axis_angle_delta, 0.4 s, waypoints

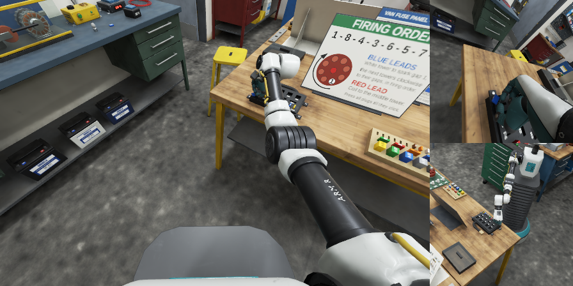R 741 -204 33, 2 0 -100, 96 29 2, 2, tips 17 33 107, 18 56 108, 6 44 66, -10 41 60, -21 41 54. Base. Camera 103 -4 530, 59 -1 -81, -1 -100 0

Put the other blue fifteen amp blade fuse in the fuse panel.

position: 0.1 -0.1 -0.1; gripper: 0.3; thumb: 0.0 -0.2 -0.1; index: 0.0 0.4 -0.1; middle: 0.0 0.0 0.3; ring: 0.0 0.0 0.2; little: 0.0 0.0 0.2
